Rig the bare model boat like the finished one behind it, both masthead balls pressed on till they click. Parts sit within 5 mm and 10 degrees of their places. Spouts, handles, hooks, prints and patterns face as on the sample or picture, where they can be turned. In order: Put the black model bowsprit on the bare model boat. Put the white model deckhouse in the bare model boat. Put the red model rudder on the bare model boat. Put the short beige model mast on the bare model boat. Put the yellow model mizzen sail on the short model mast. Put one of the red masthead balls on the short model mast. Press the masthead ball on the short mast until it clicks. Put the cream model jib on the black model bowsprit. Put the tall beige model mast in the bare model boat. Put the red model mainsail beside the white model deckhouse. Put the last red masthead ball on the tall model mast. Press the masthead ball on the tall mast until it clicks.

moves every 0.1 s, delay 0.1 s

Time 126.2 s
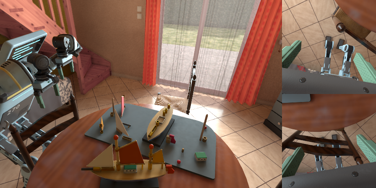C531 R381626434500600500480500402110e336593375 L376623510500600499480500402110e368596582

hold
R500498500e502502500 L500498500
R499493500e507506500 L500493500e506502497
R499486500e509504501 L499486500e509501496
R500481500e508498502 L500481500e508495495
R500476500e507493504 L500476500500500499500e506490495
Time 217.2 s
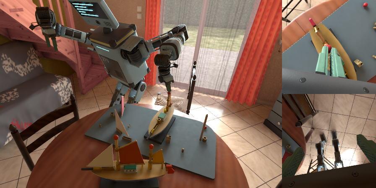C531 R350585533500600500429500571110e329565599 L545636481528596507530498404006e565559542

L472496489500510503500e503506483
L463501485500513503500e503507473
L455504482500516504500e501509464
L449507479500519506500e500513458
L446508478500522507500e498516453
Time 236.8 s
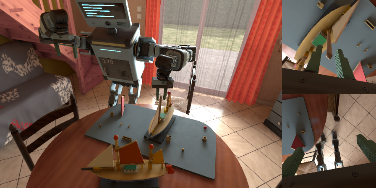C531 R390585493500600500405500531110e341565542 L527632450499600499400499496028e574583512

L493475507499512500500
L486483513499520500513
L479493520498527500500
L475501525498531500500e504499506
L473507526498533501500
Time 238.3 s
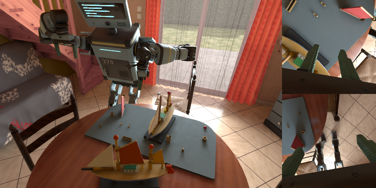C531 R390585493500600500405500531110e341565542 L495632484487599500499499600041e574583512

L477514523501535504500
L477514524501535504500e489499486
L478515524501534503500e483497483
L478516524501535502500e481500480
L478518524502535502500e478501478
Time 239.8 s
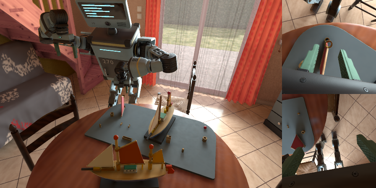C531 R390585493500600500405500531110e341565542 L467660517502596526600500492041e540590486

hold
L499506501500499500500
L499512502
L499517503499499500500
L500518504
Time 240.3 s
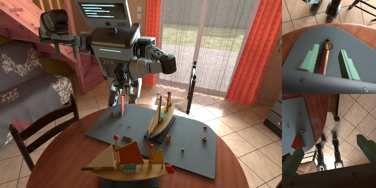C531 R390586493500600500405500531110e341565542 L467663517502596527600500492041e540592486

L500516504500500500500
L500512503500500500460
L500506502
hold
hold
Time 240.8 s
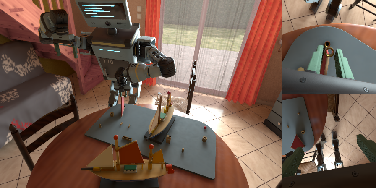C531 R390586493500600500405500531110e341565542 L467670519502597526600500493019e538597485

L500499500
L500494500
L500487499
L500480499500499500500
L501475498500496500500e507483503
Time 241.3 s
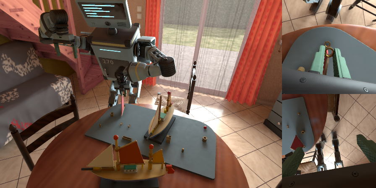C531 R390586493500600500405500531110e341565542 L467668519501597526600500493018e539595485

L506469494500488500500e517480509
L511465488500479500500e529481516
L517464481500472500500e539484523
L522463476500468500500e542486529
L524465474500466500500
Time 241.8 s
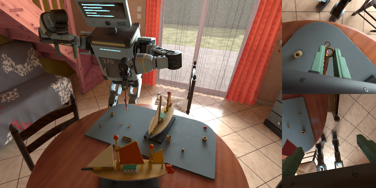C531 R390586493500600500405500531110e341565542 L471650514494597525598501522018e551586492

L524467472500466499500
L524470472500466499500
L525471471499466500500
L526472471499466500500
L526473472500466500500
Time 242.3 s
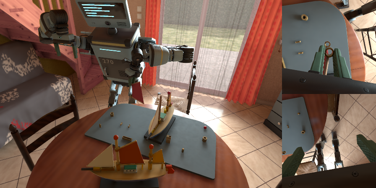C531 R390586493500600500405500531110e341565542 L484633498480597516565501576018e570583507

L525474472500466499500
L525475471500466499500
L526475470499465500500e507497514
L527474470499465500500e507496512
L528474471500466500500
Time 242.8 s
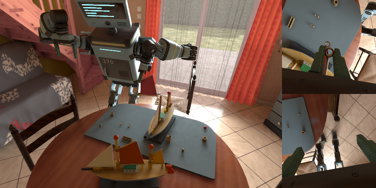C531 R390586493500600500405500531110e341565542 L497618482474597501505501600018e578584517

L529474470500466499500
L530474469500466499500
L530474468500466499500
L531475468499467500500
L531476469499469500500
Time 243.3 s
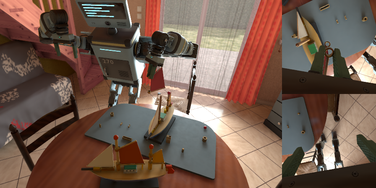C531 R390586493500600500405500531110e341565542 L513604464479597485444500583018e579581518

L528481473500473499500e495488496
L523487477500479499500e495491495
L516494484499485499500e497496497
L510502490500491500500
L505502495500496500500
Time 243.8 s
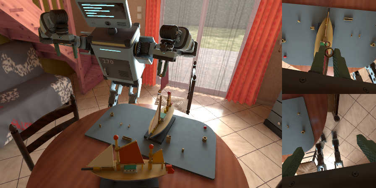C531 R390586493500600500405500531110e341565542 L526596450488597477413501550018e576578516

hold
hold
hold
hold
L500504501
L500508502
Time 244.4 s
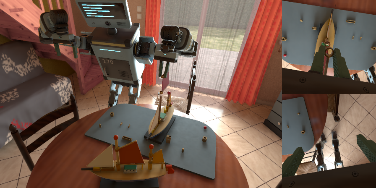C531 R390585493500600500405500531110e341565542 L527596449489597476412501547018e576578516

L500510502
L500510501
L500511500
L500512500
L500517500
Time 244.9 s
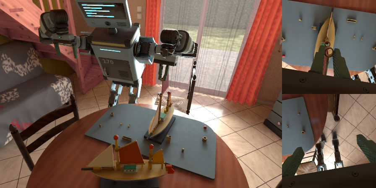C531 R390586493500600500405500531110e341565542 L527602449488597477412501547018e578580517

L500524500
L500532500
L501535500
L500531500
L500525500
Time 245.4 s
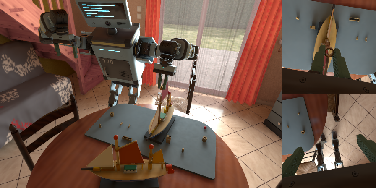C531 R390586493500600500405500531110e341565542 L527614449489597476412501547018e580585520

L500520501
L500518501
L500517500
L500519500
L500524500
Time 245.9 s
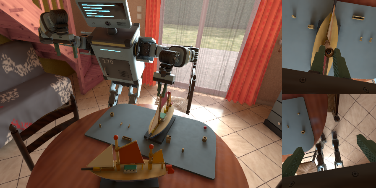C531 R390585493500600500405500531110e341565542 L527628449488596476412501547018e582588522

L500528500
L500525500
L500519500
L500513501
L500508501
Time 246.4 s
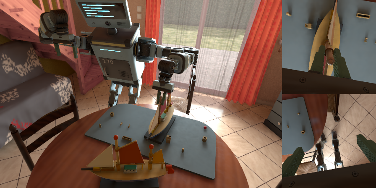C531 R390586493500600500405500531110e341565542 L527640449488596476412501547018e582591522

L500504500
hold
hold
L500501500500500500517
hold
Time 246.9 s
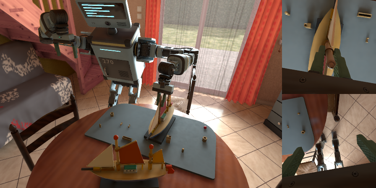C531 R390585493500600500405500531110e341565542 L527643450488596477412501547018e582591523

hold
hold
L500496500
L500490500
L499481500
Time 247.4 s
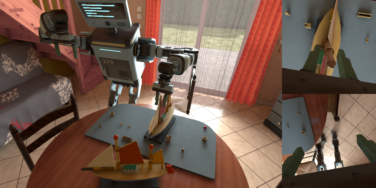C531 R390586493500600500405500531110e341565542 L527642450488597477412501547035e582591523

L499473500
L500466500e498491497
Re501498501 L500461500e498488497
L503464500
L508474502501499500500
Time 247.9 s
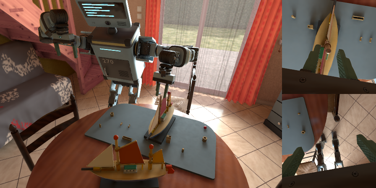C531 R390586493500600500405500531110e341564542 L527625450488596476412501547035e582587522

L518485503502499499506
L529499505
L538511506502500499500
L545520507503500499500
L549525508504500498500
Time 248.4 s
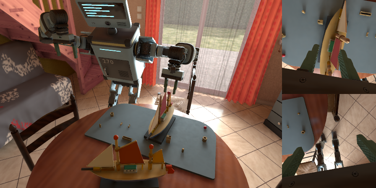C531 R390586493500600500405500531110e341565542 L541623451490597479411501546041e584589526

L550528508504499498500
L549530508503499498500
L549532508503499498500
L549532508504500498500
L547533508504500498500e501507509
